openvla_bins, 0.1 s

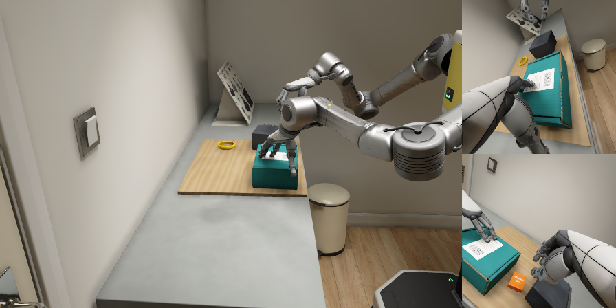R 221 -157 1465, -21 96 19, -97 -19 -12, 14, tips 17 43 134, 26 73 136, 6 73 135, -11 74 131. L 166 41 1246, 4 95 32, 40 28 -87, 104, tips 6 32 123, 27 -141 119, 6 -158 116, -13 -145 115. Base. Camera 1449, -3 -93 -38

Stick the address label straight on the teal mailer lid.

128 128 128 128 128 128 43 126 119 129 127 124 128 128 124 128 128 124 128 128 127 128 128 128 128 255 128 128 128 128 124 125 128 129 129 128 128 128 128 128 128
